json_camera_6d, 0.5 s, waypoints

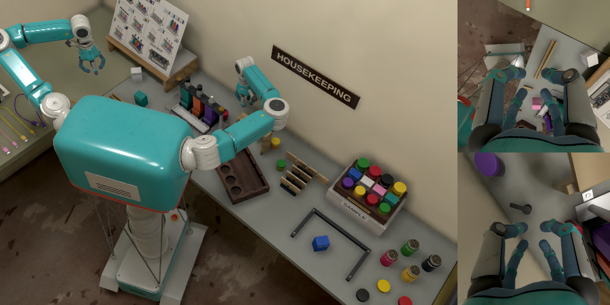R 79 -229 1885, 5 58 81, -92 -30 27, 29, tips 0 -21 123, 22 0 123, 0 21 123, -22 0 123. L -560 -350 1747, -3 56 83, -43 -76 49, 35, tips 0 24 123, 24 0 123, 0 -24 123, -24 0 123. Base. Camera 1545, 4 -56 -83
{"right": {"position": [0.079, -0.229, 1.885], "rotation": [-0.397, 0.761, -0.514, -0.916, -0.295, 0.271], "gripper": 0.029, "thumb": [0.000, -0.021, 0.123], "index": [0.022, 0.000, 0.123], "middle": [0.000, 0.021, 0.123], "ring": [-0.022, 0.000, 0.123]}, "left": {"position": [-0.560, -0.350, 1.747], "rotation": [-0.902, 0.342, -0.265, -0.431, -0.756, 0.492], "gripper": 0.035, "thumb": [0.000, 0.024, 0.123], "index": [0.024, 0.000, 0.123], "middle": [0.000, -0.024, 0.123], "ring": [-0.024, 0.000, 0.123]}, "base": [0.000, 0.000, 0.000]}

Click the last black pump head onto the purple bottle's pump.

{"right": {"position": [0.101, -0.183, 1.947], "rotation": [-0.430, 0.754, -0.497, -0.901, -0.321, 0.293], "gripper": 0.029, "thumb": [0.000, -0.021, 0.123], "index": [0.021, 0.000, 0.123], "middle": [0.000, 0.021, 0.123], "ring": [-0.022, 0.000, 0.123]}, "left": {"position": [-0.560, -0.349, 1.747], "rotation": [-0.902, 0.341, -0.266, -0.431, -0.756, 0.492], "gripper": 0.035, "thumb": [0.000, 0.024, 0.123], "index": [0.025, 0.000, 0.123], "middle": [0.000, -0.025, 0.123], "ring": [-0.025, 0.000, 0.123]}, "base": [0.000, 0.000, 0.000]}
